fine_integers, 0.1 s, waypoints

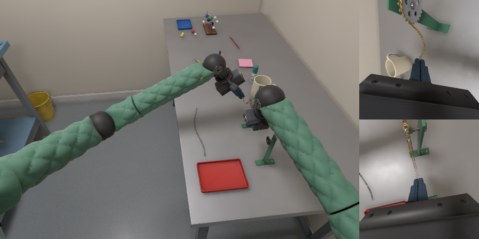R 860 -201 97, 28 9 -96, 60 -79 11, 0. L 1005 -85 98, 36 -52 -78, -47 62 -63, 1. Camera 195 -268 794, 58 36 -73, 51 -86 -1
86043,-20064,9666,29265,10079,4673,0,100521,-8464,9804,-8819,26509,-9529,122

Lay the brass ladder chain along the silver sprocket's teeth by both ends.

87992,-18535,7155,29224,10226,6402,12,98564,-9907,7445,-8735,26783,-9676,12
